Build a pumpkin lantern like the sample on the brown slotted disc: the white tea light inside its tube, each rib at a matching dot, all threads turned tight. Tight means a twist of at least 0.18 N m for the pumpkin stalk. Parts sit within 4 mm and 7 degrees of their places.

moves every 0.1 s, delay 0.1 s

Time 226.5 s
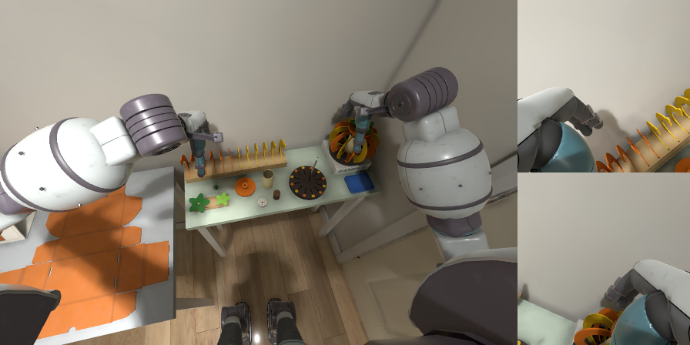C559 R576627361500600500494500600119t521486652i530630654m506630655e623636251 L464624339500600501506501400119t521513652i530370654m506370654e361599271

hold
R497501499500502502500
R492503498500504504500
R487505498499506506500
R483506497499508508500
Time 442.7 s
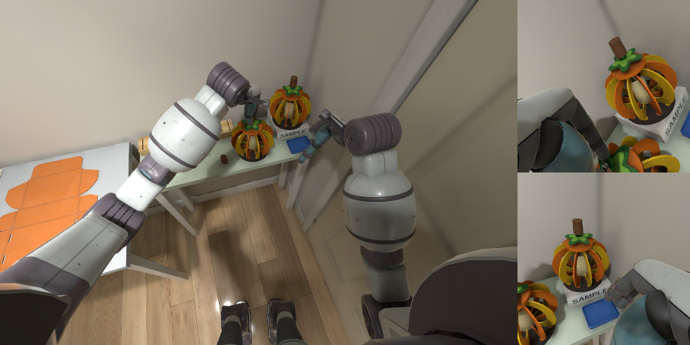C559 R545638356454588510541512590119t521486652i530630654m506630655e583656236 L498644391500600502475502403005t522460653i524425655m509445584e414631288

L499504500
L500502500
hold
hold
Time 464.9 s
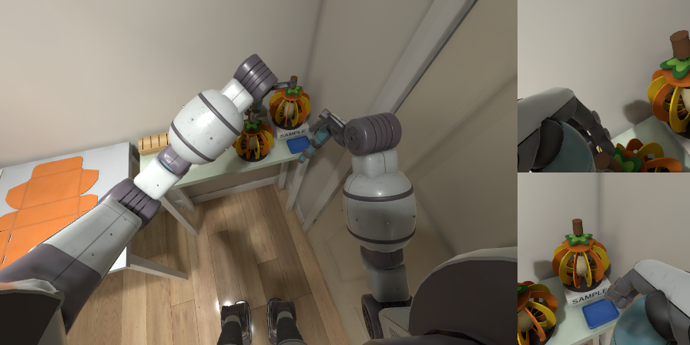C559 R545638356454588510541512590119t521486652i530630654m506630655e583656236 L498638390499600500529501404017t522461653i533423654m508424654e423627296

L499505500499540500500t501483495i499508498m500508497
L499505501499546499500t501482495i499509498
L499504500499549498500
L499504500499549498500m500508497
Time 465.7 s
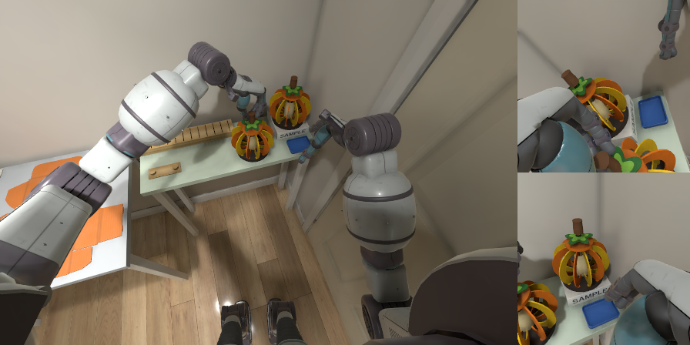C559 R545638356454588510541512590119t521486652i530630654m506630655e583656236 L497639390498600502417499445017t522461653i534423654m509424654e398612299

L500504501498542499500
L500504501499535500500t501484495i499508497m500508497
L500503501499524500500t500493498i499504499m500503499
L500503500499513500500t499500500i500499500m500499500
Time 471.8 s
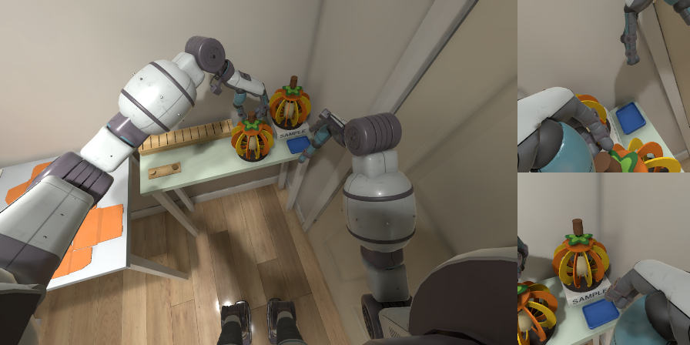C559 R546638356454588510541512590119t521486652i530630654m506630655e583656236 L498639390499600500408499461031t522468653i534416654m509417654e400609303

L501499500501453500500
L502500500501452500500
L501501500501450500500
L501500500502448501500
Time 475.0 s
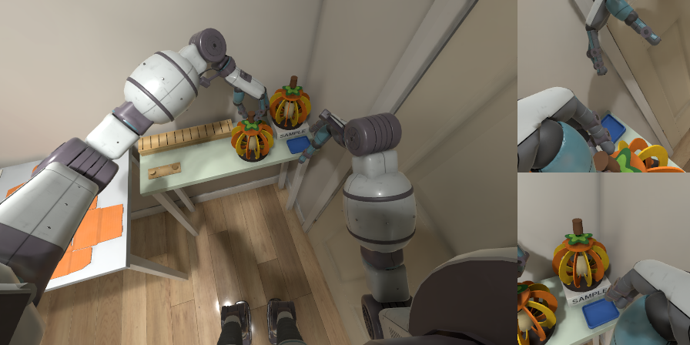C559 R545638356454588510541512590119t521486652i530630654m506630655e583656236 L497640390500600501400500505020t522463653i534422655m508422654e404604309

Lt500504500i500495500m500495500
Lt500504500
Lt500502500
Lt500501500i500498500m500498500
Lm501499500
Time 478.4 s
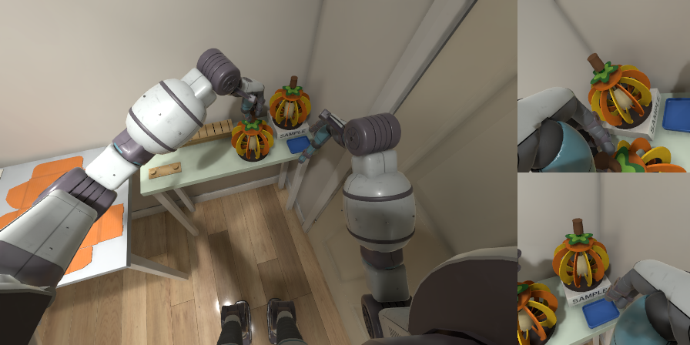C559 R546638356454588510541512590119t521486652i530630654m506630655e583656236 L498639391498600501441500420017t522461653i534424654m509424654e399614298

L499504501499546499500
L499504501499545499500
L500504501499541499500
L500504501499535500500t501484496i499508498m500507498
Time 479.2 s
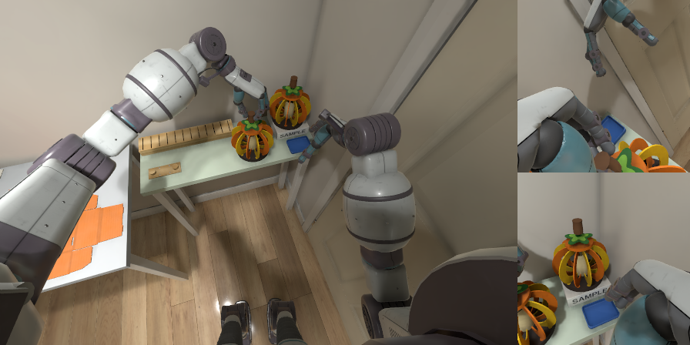C559 R545638356454588510541512590119t521486652i530630654m506630655e583656236 L498639391500600502400500509018t522462653i534423654m509424654e403602310

Lt500500499i500499500m501498500
Lt500502500i500498500m500497500
Lt500505500i500494500m500494500
Lt499505500i500494500m500494500
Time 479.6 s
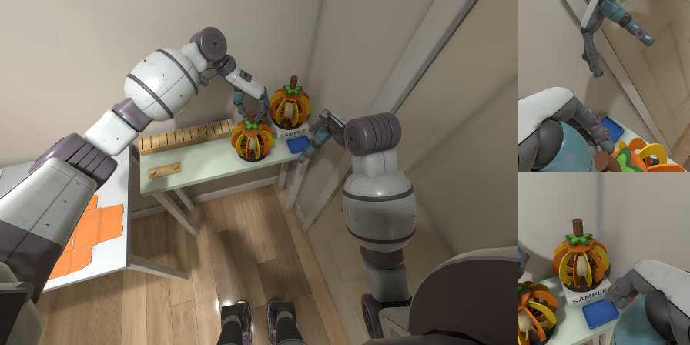C559 R545638356454588510541512590119t521486652i530630654m506630655e583656236 L498640391500600501401500510022t522464653i534421655m509421654e404602310

Lt499503500i500496500m500497500
Li500499500
hold
L500500500500497500500
L500499500500484501500
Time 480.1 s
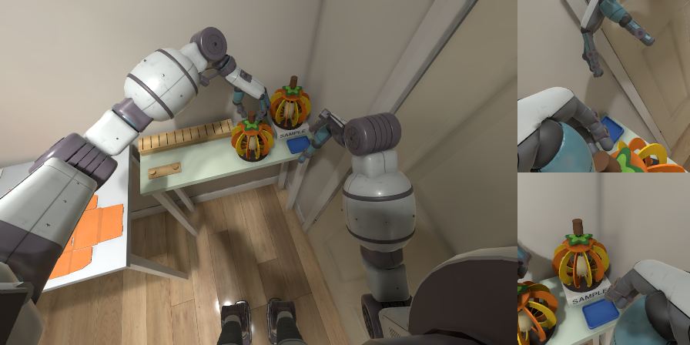C559 R545638356454588510541512590119t521486652i530630654m506630655e583656236 L498640391500600501401500510032t521468653i534416655m509416654e404602310

L500497500500469501500e484513482
L499497498500459500500e489527473
L500499498501454499500
L500500499501452500500e496526475
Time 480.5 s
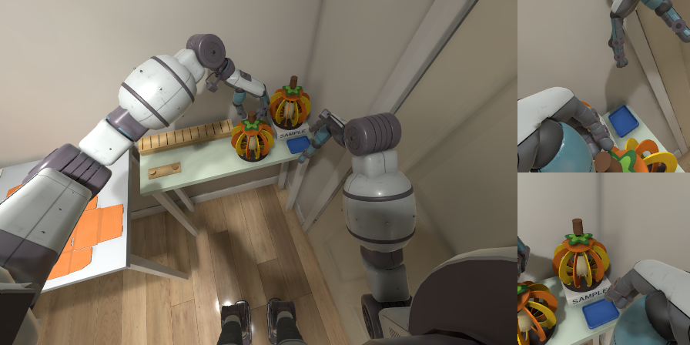C559 R546638356454588510541512590119t521486652i530630654m506630655e583656236 L498639391499600500404499473031t521468653i534416655m509416654e400607304

L500500500501451500500
L501500500501450500500
L501500500501449500500
L502499500501447501500
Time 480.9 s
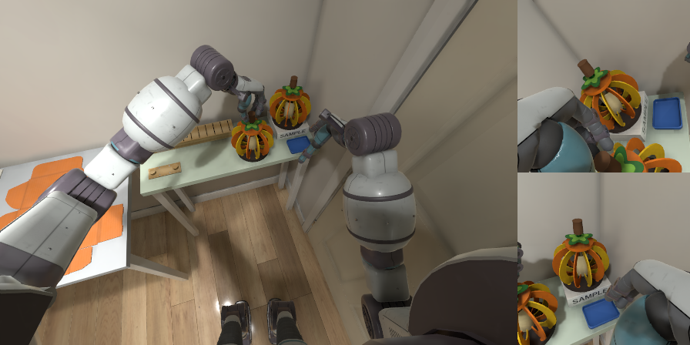C559 R546638356454588510541512590119t521486652i530630654m506630655e583656236 L497639390500600499444499417031t521468653i534416655m509416654e401617296

L501500500501446501500
L502500500502452502500t500496500i500504500m500503500
L501500500501460502500t500495500i500505500m500504500
L501500499501474502500i500505500m500504500
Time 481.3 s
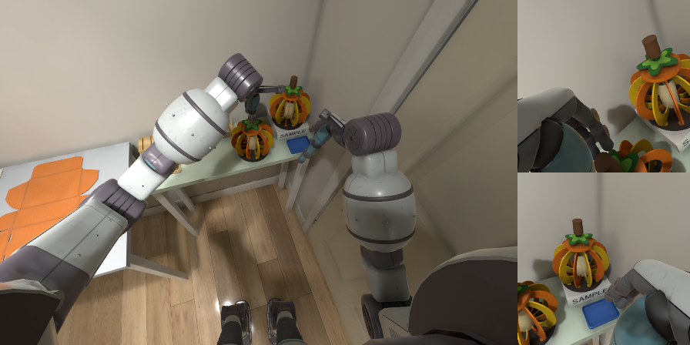C559 R545638356454588510541512590119t521486652i530630654m506630655e583656236 L498639390501600500513500401030t521468653i534417655m509417654e417626295

L500500500500488502500t500496500i500505500m500505500
Lt500496500i500505500m500504500
L499500500t500502500i500506500m500499500
Lt500499500i500501500m500501500
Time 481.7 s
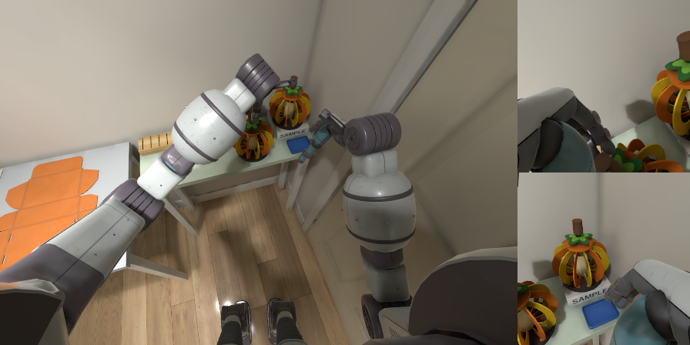C559 R545638356454588510541512590119t521486652i530630654m506630655e583656236 L498638390500600500536500407021t521464653i534423655m509422655e425628296

L500501500500500500500t500491498i499504499m500504499
Lt501486497i498505498m500506498
Lt501491497i499504498m500504498
L499501500500501500500t501489497i499505498m499504498
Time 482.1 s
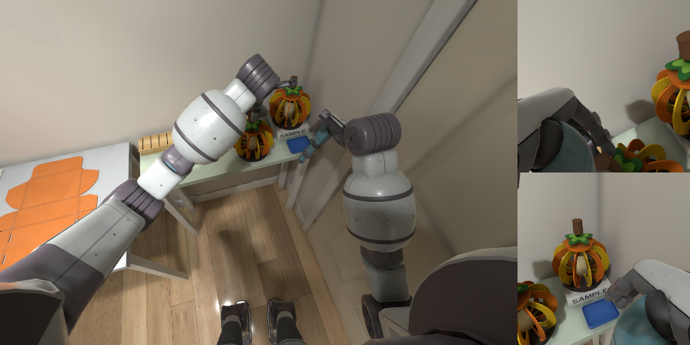C559 R545638356454588510541512590119t521486652i530630654m506630655e583656236 L498639390499600500536501407018t521462653i534424655m509423654e425628296

L499503500500504500500t501488497i499506498m499505498
L499504500500510500500t501487497
L499505500500521500500t501485496i499507498m500506498e475496496
L499505500500532500500t501484496i499508498e464491495
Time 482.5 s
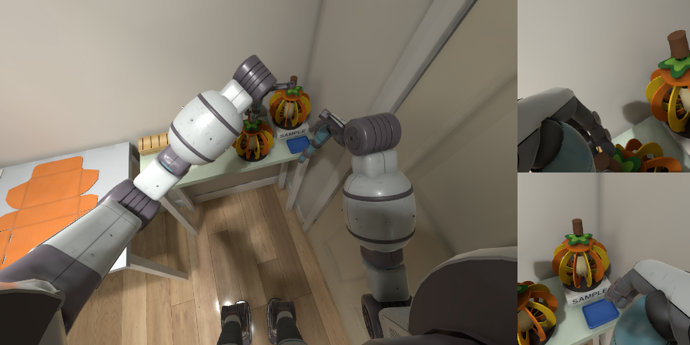C559 R545638356454588510541512590119t521486652i530630654m506630655e583656236 L498639391499600501526501404017t522462653i534424655m508423654e423628296

L498505500499541500500t501483495i498509497m500507497e458487495
L498505500499547499500i498509497e457483496
L499505501499549499500
L498504501499549499500m500507498
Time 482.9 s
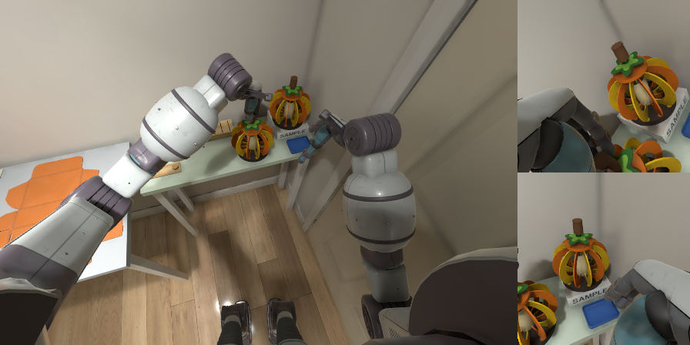C559 R545638356454588510541512590119t521486652i530630654m506630655e583656236 L498639390498600501467500406017t522461653i534424654m509424653e408622295

L498504501499548499500
L499504501499547498500
L499504501498547499500
L499504502498546499500
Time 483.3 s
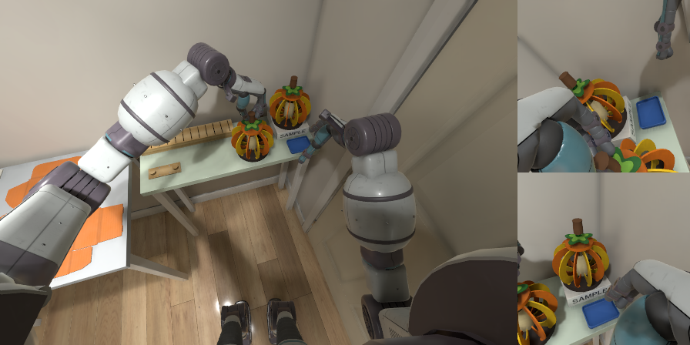C559 R546638356454588510541512590119t521486652i530630654m506630655e583656236 L498639390499600502415500448017t522461653i534424654m509424653e398612299

L500504502499541499500
L500504501499533499500t500487496i499507498m500505498
L500503501499521500500t500495498i500503499m500502499
L500503501499511500500t499500500i500499500m500499500
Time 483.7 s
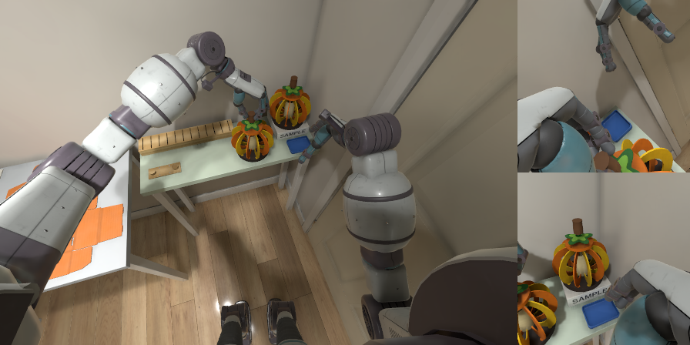C559 R545638356454588510541512590119t521486652i530630654m506630655e583656236 L498639391500600502400500498017t522462653i534424654m509424653e402605307

L500503501499505500500t499500500
L500502500t499500500i499499500m500499500
Lt500501500i500499500m500499500
L500500500t500502500i500497500m500497500
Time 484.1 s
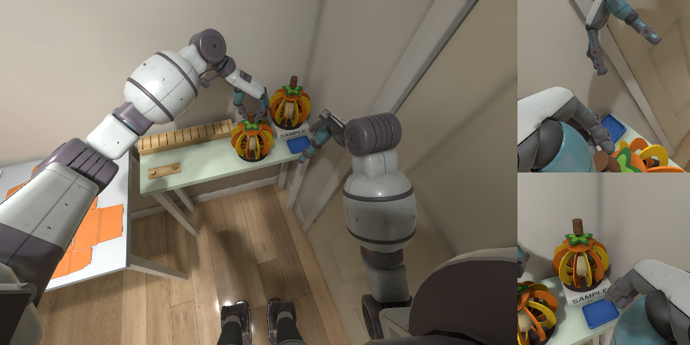C559 R545638356454588510541512590119t521486652i530630654m506630655e583656236 L498640390500600501400500505021t522463653i534422655m509422654e404604309

Lt500504500i500496500m500495500
hold
Lt500502500i500497500
Lm500499501
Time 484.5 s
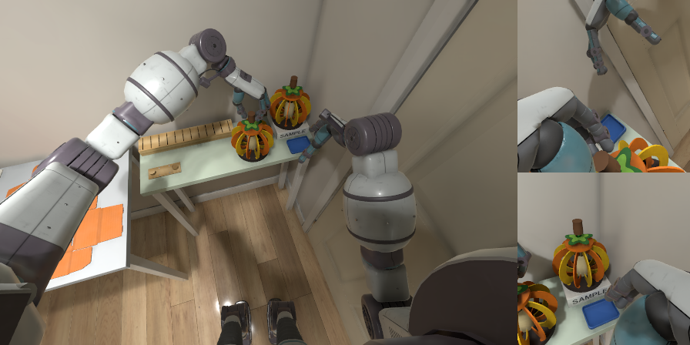C559 R545638356454588510541512590119t521486652i530630654m506630655e583656236 L498640390500600501400500505029t521467653i534418655m509417654e404604309

hold
L500500500500495500500i500499500m500499501
L500497500500481501500
L500496499500468501500
L499497498501459500500
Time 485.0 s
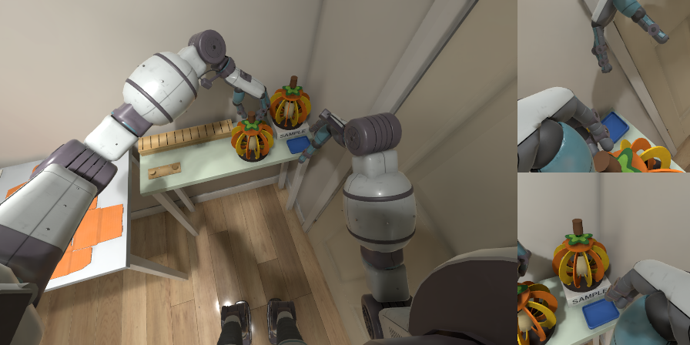C559 R545638356454588510541512590119t521486652i530630654m506630655e583656235 L498639391499600500400499494030t521467653i534416655m509416655e402605307

L500500498501455500500
L500500499501453500500t500501500e496521479
L501500500501453499500
L501501500501451500500
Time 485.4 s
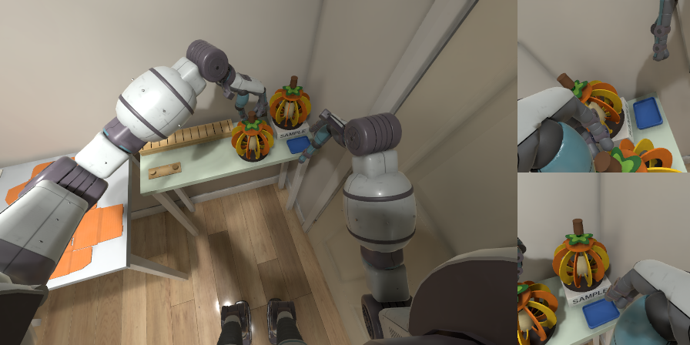C559 R546638356454588510541512590119t521486652i530630654m506630655e583656236 L498638390499600500422499437030t521467653i534416655m509416655e398611299

L501501500501449501500
L501500499502448501500
L501500499502449501500i500501500m500501500
L501500500501455501500t500496500i500505500m500505500
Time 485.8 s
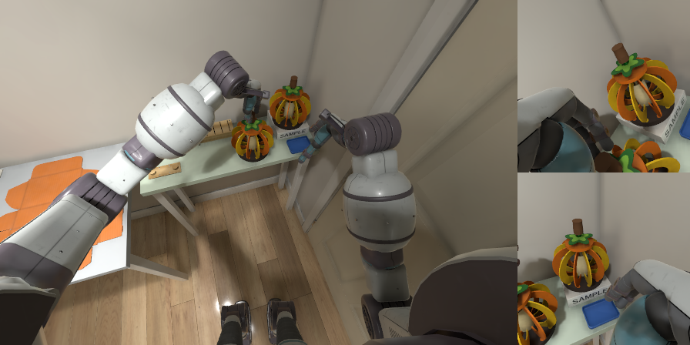C559 R546638356454588510541512590119t521486652i530630654m506630655e583656236 L497639390500600500483500401031t521468653i534416655m509416655e407621296

L501500500500463502500
L501500500500477502500i500505500m500505500
Lt500497500i500505500m500505500
Lt500497500i500505500m500505500
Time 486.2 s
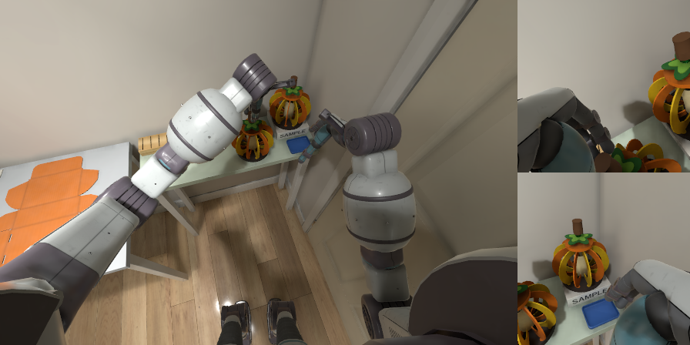C559 R545638356454588510541512590119t521486652i530630654m506630655e582656236 L498638390501600500535500406023t522464653i534421655m509421655e422626297

Lt500501501i500503500m500501500
Lt500495499i499503499m500502498
L500503499500503500500t501488497i499505498m500505497
L500505499500507500500t501485496i499506498m500506497
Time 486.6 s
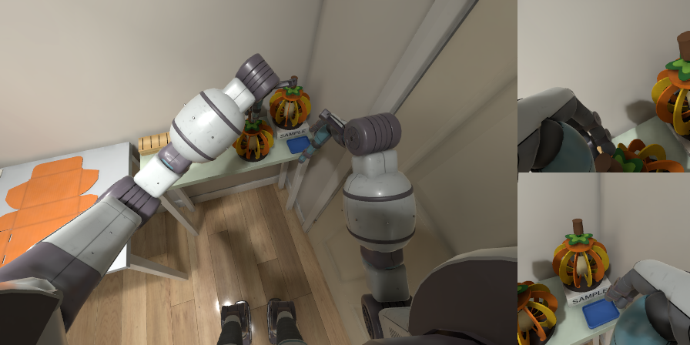C559 R546638356454588510541512590119t521486652i530630654m506630655e583656236 L498638390499600500536501407020t521465654i534424655m509423655e423626297

L500505499500518500500t501488497i499506498e478495497
L499505500500530500500t501487496i498507498m500506498e466491496
L499505500499540500500t501486495i498508497m500507497e458487494
L499505500499547500500t501485495m500508497e457483495
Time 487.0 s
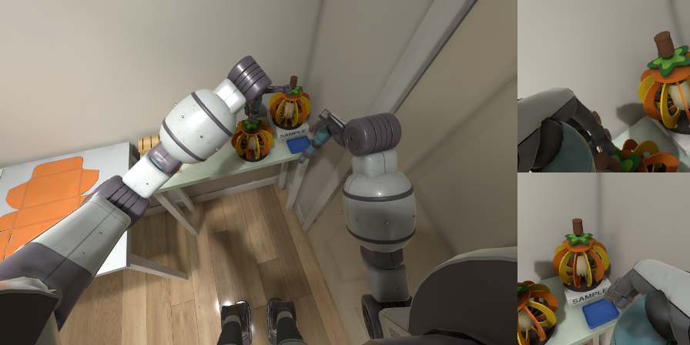C559 R545638356454588510541512590119t521486652i530630654m506630655e583656236 L498639391499600501512501401017t522462653i534424655m509424654e415624297

L499504500499550499500
L499504500499551499500m500507498
L499504500499549499500
L499504500499547499500
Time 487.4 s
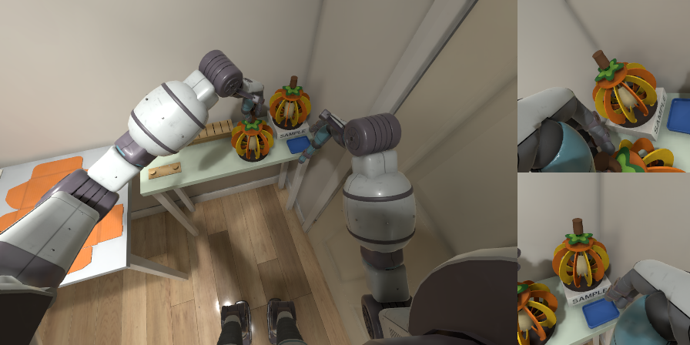C559 R546638356454588510541512590119t521486652i530630654m506630655e583656236 L498639391498600502446500416017t522462652i534424654m509425653e400615297

L499504501498546499500
L499504501498546499500
L499503501498543499500
L499503501498537499500
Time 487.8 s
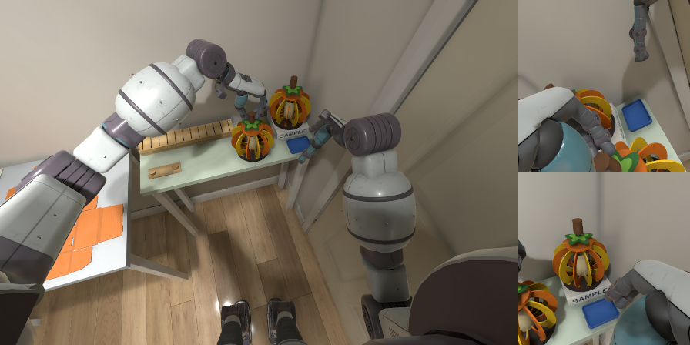C559 R545638356454588510541512590119t521486652i530630654m506630655e583656236 L498639391498600502405499467017t522462652i534424654m509424653e397606304

L499503501499528500500t501491498i499505499m500504499
L500503500499517500500t500499500i500501500m500501500
L499502500499508500500t500501500i500499500m500499500
hold
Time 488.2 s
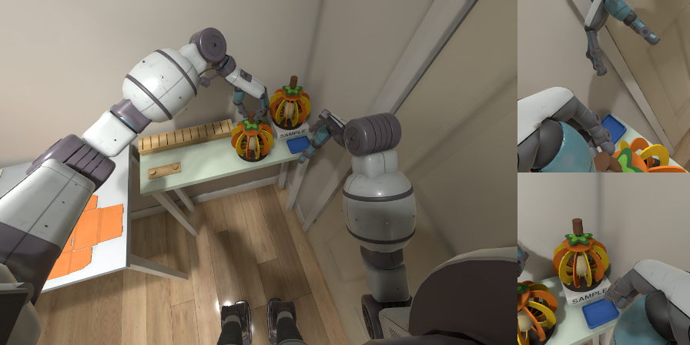C559 R545638356454588510541512590119t521486652i530630654m506630655e583656236 L498639391500600502400500508018t523463652i534424654m509425654e403602310

L499502500t499500500i500499500m500499500
Lt499501500i500499500m500499500
L500501500t499503500i500497500m500497500
Lm500497500
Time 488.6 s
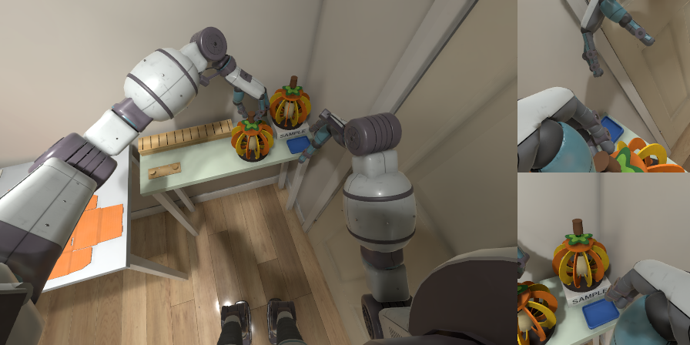C559 R545638356454588510541512590119t521486652i530630654m506630655e583656236 L498640390500600501401500510022t522464653i534422654m509422654e404602310

Lm500497500
Li500498500m500497500
Li500498500m500497500
L500499500500493500500i500498500
L500498500500478500500i500498500
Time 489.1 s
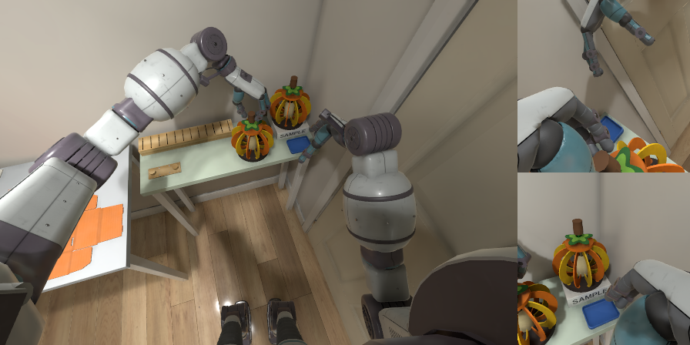C559 R545638356454588510541512590119t521486652i530630654m506630655e583656236 L498640391500600501401500510028t521467652i534418654m509418654e404602310

L499497499500464500500t500501500e482515478
L499498498501456500500t500501500e489528472
L500499498501453500500t500501500
L501502499501452500500t500501501e500527477
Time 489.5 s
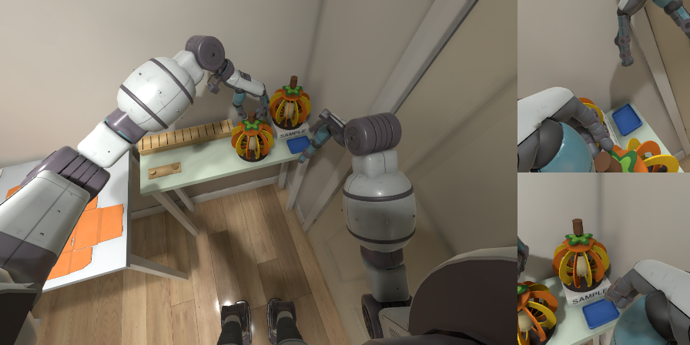C559 R546638356454588510541512590119t521486652i530630654m506630655e583656236 L497638391499600500406499467030t521467652i534416654m509417654e399608303

L501499501501451500500
L501500500501450500500
L501501499501448501500
L501500499502447501500
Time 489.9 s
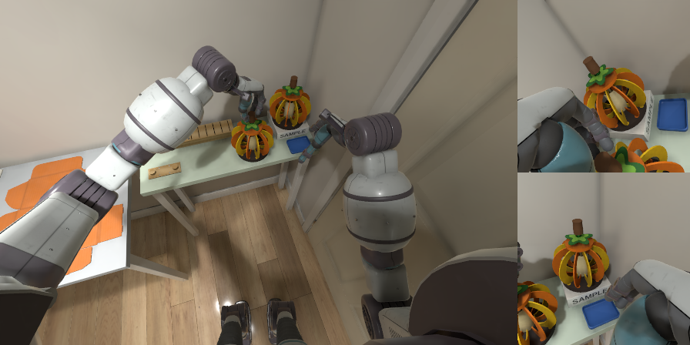C559 R546638356454588510541512590119t521486652i530630654m506630655e583656236 L497639390500600499450499414031t521468653i534416654m509417654e402618296

L501500500502448501500t500498500i500501500m500501500
L502500500501455501500t500494500i500504500m500504500
L502500500500465502500
L501500500500480502500t500495500i500505500m500504500
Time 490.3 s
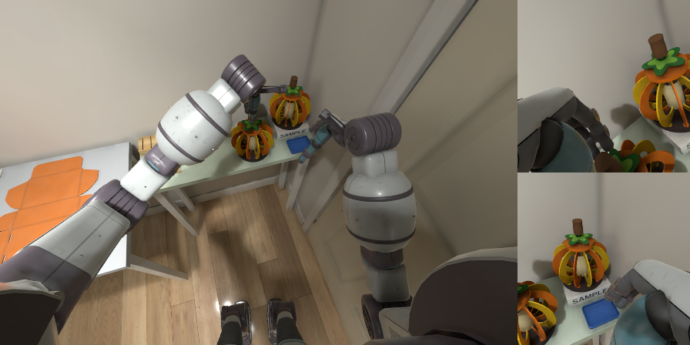C559 R545638356454588510541512590119t521486652i530630654m506630655e583656236 L498639390501600500519500402028t521466653i534418654m509418654e418627295

L500501500500492502500t500500499i500505500m500504500
Li500505500m500504500
Li500505500m500499500
Lt501492499i499502499m500501499
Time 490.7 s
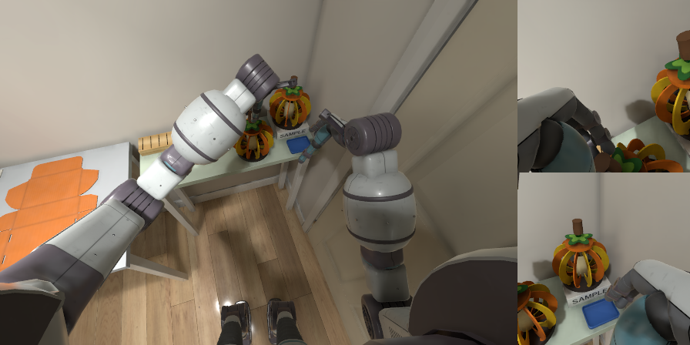C559 R545638356454588510541512590119t521486652i530630654m506630655e583656236 L498639390500600500536501407021t521464653i534423655m509422654e425628296

Lt501485497i499504498m500504498
L500501499500502500500t501490498i499502499m500503499
L499504499500506500500i499503499
L499505500500514500500t501490498i499505499m499504499
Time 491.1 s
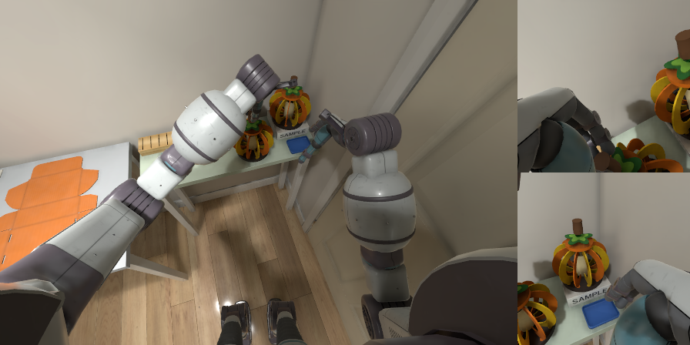C559 R545638356454588510541512590119t521486652i530630654m506630655e583656236 L498639390499600500535501406018t521462653i534423654m509422654e424628296

L498505500500525500500t501489497i499506498m499505498
L498505501499536500500t501487497i499507498m500506498e460489495
L498504501499544499500t501485496i499508497m500506498e455483497
L498503501499548499500t501483495i498508497m500506498
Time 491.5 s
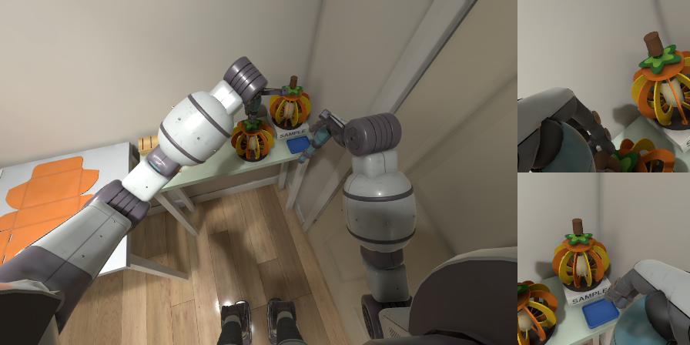C559 R545638356454588510541512590119t521486652i530630654m506630655e583656236 L498639390498600501502501400017t522461653i534423654m508423653e414625295

L499503501499549499500
L499503501499549499500t500484495
L499503501499548498500i499509498
L499503501499547498500
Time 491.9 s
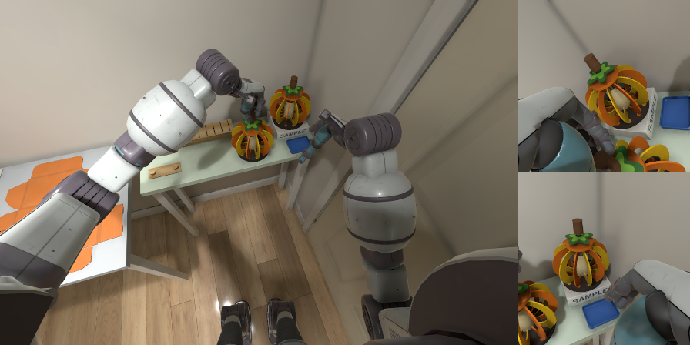C559 R546638356454588510541512590119t521486652i530630654m506630655e583656236 L498639390497600501438499422017t522461653i533423654m508423653e400616297

L499503502499547499500
L500503502498544499500
L500503501498538499500
L500502501499529500500t500490498i499505499m500504499
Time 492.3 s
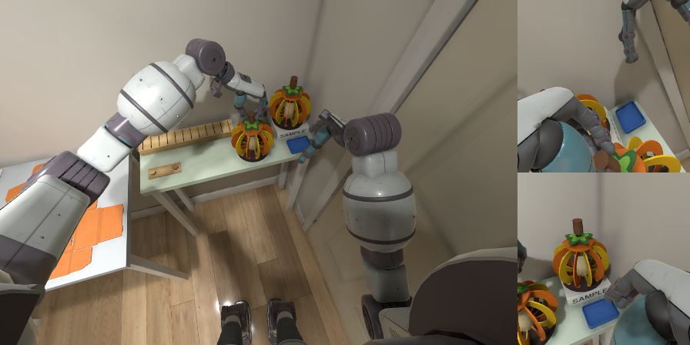C559 R546638356454588510541511590119t521486652i530630654m506630655e583656236 L497640390499600502403499476017t522461653i534423654m508423653e399607304

L500502501499517500500t500498500i500501500m500501500
L500502501499508500500t500501500i500499500m500499500
hold
L500501500i500499500m500499500
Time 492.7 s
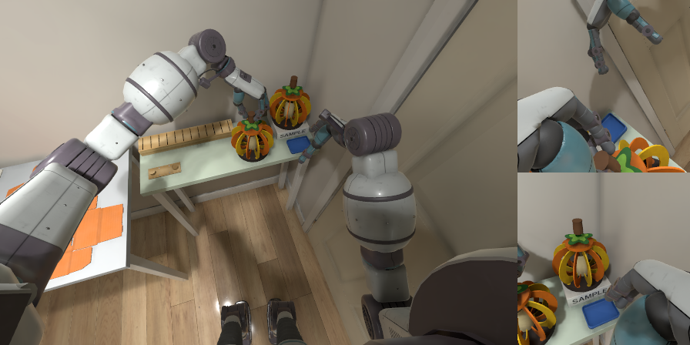C559 R545638356454588510541512590119t521486652i530630654m506630655e583656236 L497640390500600501400500504019t522462653i534422655m508423654e404604309

Lt500501500i500499500m500499500
Lt500504500i500496500m500496500
Lm500495500
Lm500497500
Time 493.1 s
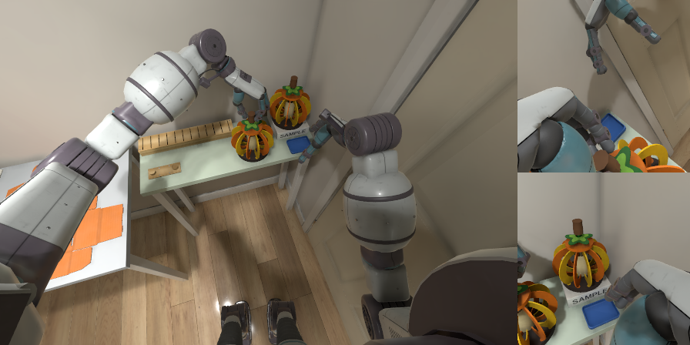C559 R545638356454588510541512590119t521486652i530630654m506630655e583656236 L497640390500600501400500505025t522465653i534419655m508419653e404604309

Li500498500
Lt500501500m500500501
L500500500500495500500i499499500
L501498500500480500500m501499501
L501496499500466500500
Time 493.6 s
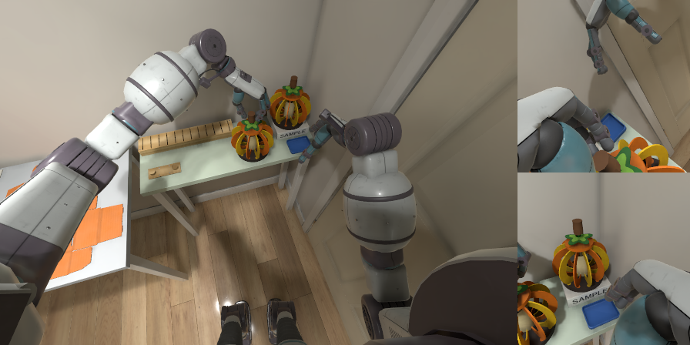C559 R545638356454588510541512590119t521486652i530630654m506630655e583656236 L497640390500600501400500502029t522467653i534417655m508417654e403604308

L500497498500458500500
L500499498501455500500
L500501499501453500500
L501501500501453499500e507524483
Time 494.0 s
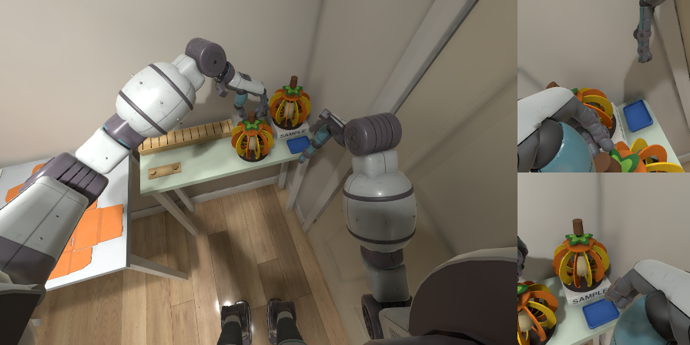C559 R546638356454588510541512590119t521486652i530630654m506630655e583656236 L498639390499600500414499449030t522467653i533417655m509416655e397609301

L501500500501451500500
L501501499501450501500
L501500500502448501500
L501500500501449501500i500502500m500502500
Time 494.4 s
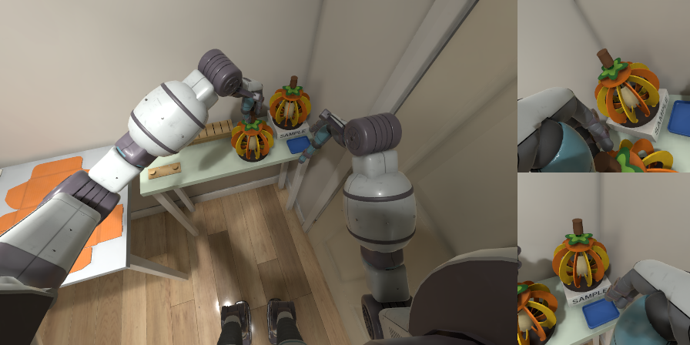C559 R546638356454588510541512590119t521486652i530630654m506630655e583656236 L498639390500600499466499406030t522467653i533417655m509416655e403618296

L501500500501455501500t500496501i500505500m500505500
L501500500501464502500i500506500m500506500
L501501500500479502500t500496500i500506500m500506500
L500500500500492502500t500494500i500506500m500506500
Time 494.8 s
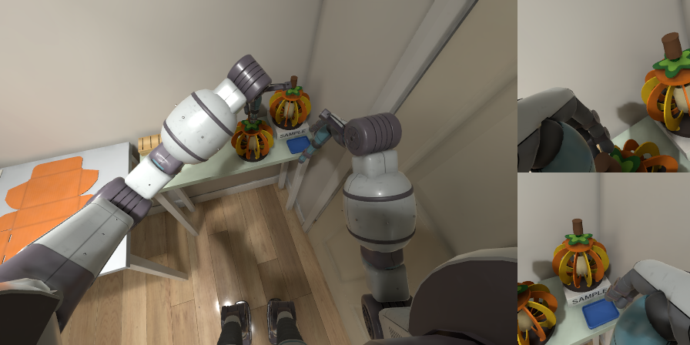C559 R545638356454588510541512590119t521486652i530630654m506630655e583656236 L498639390501600501529500404023t522465654i533421655m509420655e420626296

Lt500499500i500506500m500501500
Lt500493498i500503499m499503498
L500501499t501485496i499505498m499506497
L501503499500504500500t501479493i498508496m499509496
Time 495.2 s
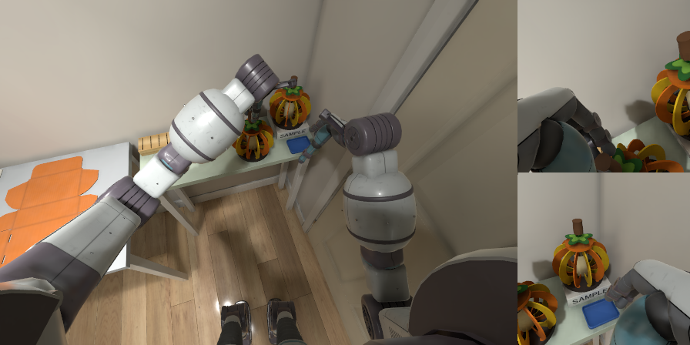C559 R546638356454588510541512590119t521486652i530630654m506630655e583656236 L498638390500600501536501407020t522464654i534424656m509423655e423626297

L500505500500509500500t501486496i499507498m500506498e488497498
L499505500499519500500i499507498e477494496
L499505500499530500500t501485496i499508498m500507498e467491495
L499505500499541500500t501483495i498509497m500508497e459488494
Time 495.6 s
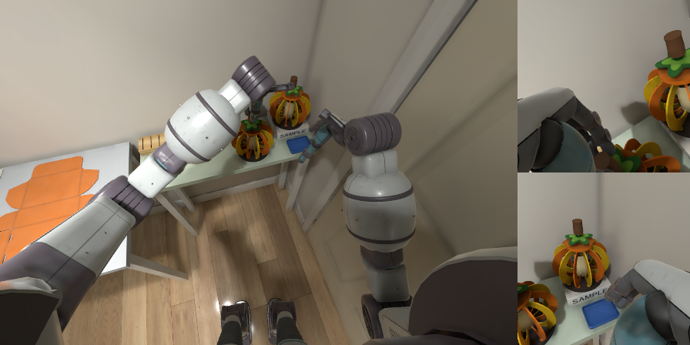C559 R545638356454588510541511590119t521486652i530630654m506630655e583656236 L498639391499600501522501403017t522461653i534424655m509424654e418625297

L499505500499548499500t501482495e456483495
L499505500499550499500
L499505500499550498500
L499505501499549498500
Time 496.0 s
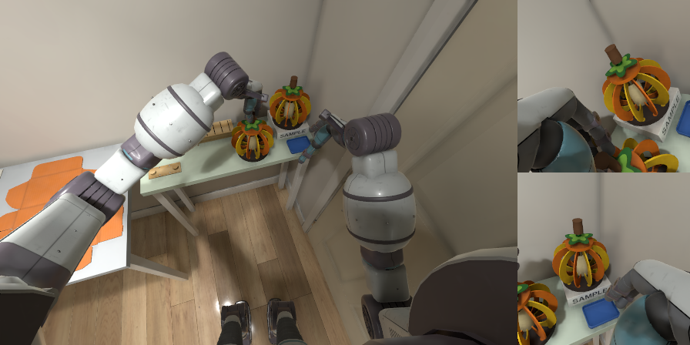C559 R546638356454588510541512590119t521486652i530630654m506630655e583656236 L498639390498600501460500408017t522461653i534424655m509424654e402617297

L499505501499547499500
L499504501499546499500
L499504501499546499500
L500504501499543499500
